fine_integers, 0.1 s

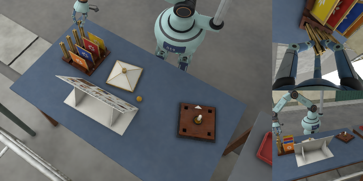R 146 -604 183, 41 -12 -90, 87 -24 43, 19, tips 0 -18 146, 15 9 148, -15 8 148. Base. Camera 1073 67 1404, -43 -14 -89, -31 95 0
14593,-60368,18266,21959,16780,3709,1909,0,-1779,14592,1524,852,14840,-1516,850,14829,0,0,0

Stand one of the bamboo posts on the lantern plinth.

14553,-60301,22870,21955,16793,3717,424,0,-1400,14413,-250,440,14030,214,436,14022,-9,-12,0
